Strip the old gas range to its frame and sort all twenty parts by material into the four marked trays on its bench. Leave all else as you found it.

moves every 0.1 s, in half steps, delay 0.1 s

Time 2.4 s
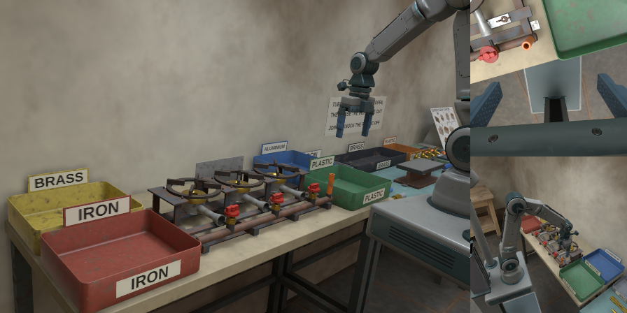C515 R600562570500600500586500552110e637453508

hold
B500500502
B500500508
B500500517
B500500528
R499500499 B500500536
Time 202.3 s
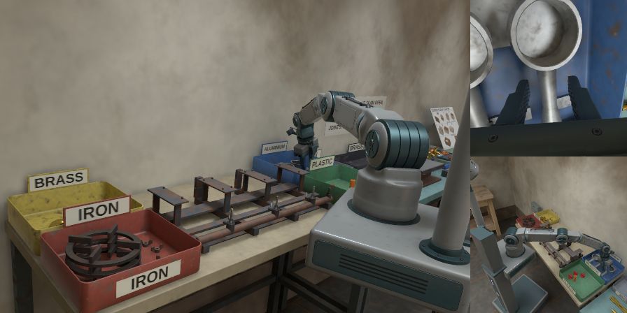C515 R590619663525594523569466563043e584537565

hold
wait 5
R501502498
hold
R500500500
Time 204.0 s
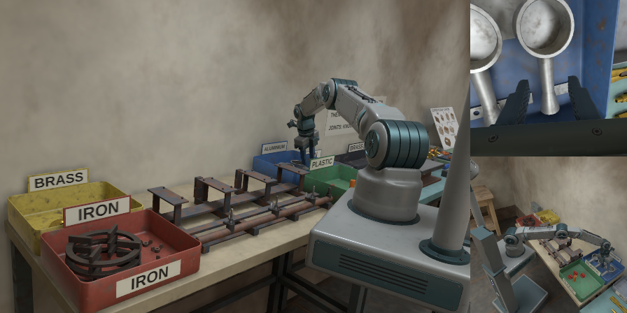C515 R588609660523595522570468564043e585525564

R496430411487500513540
R497432406487500513540
R494436403486502515530
R496436404486502515500
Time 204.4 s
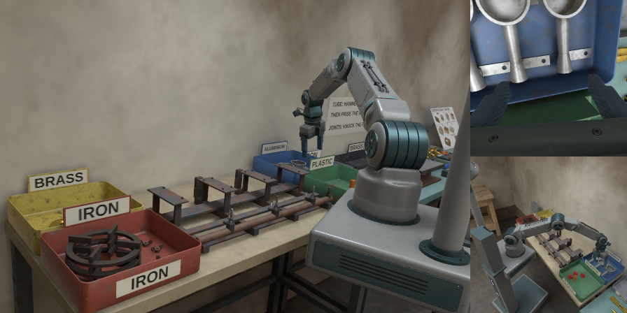C515 R588595644515598515572479566089e591501555

R494436403484500514500
R493438404484500514500
R496446415486500515500
R496458434487500513500
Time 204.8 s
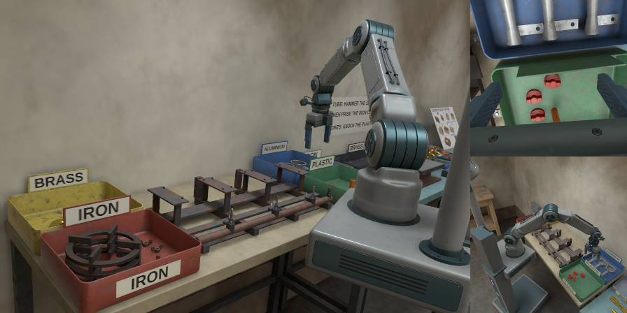C515 R586582625506600506574492567110e596483543

R497476463
R497492486
hold
hold
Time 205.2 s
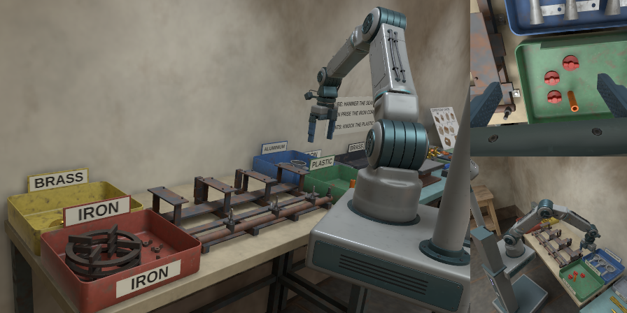C515 R586576615500600501574500568110e599477538

hold
hold
hold
hold
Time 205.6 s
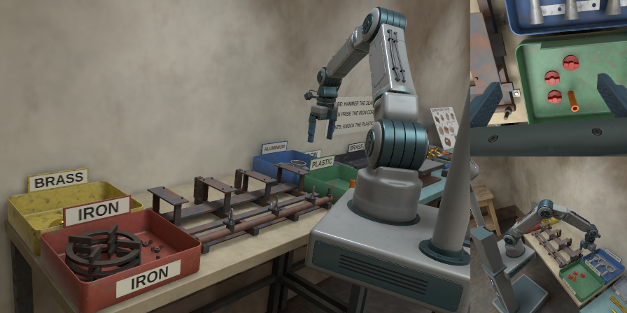C515 R586576616500600500574500568110e599477538

hold
hold
hold
hold
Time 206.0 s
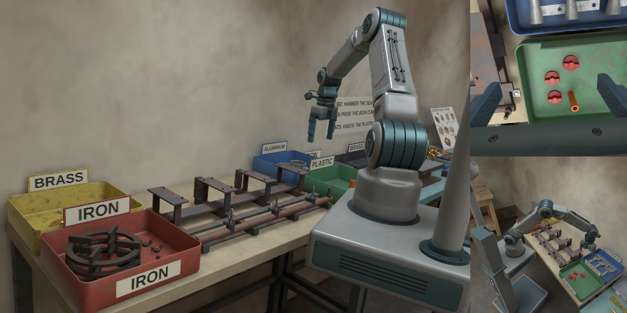C515 R586576616500600500574500568110e599477538

done
